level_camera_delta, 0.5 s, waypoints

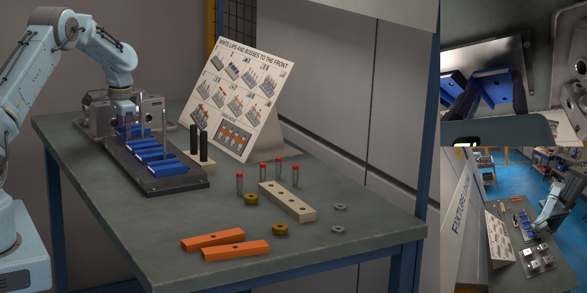R -278 644 1968, -2 100 -2, -42 1 91, 58. Base. Camera 707, 0 33 94, 100 0 0

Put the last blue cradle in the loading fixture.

R500514500500501501490
